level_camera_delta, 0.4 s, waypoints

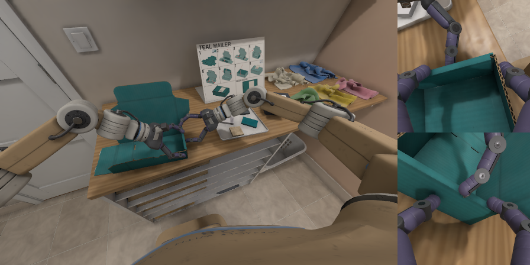R -58 423 369, -87 48 -15, -40 -47 79, 57, tips 0 -37 145, 0 37 146. L -66 418 309, 70 67 24, 8 26 -96, 84, tips 0 50 146, 0 -50 146. Base. Camera 481, 0 76 65, 100 0 0

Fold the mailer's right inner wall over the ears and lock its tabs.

R501507498498500498485t500501501i500490499 L500502500500500500495t500497500i500501501 B500500500
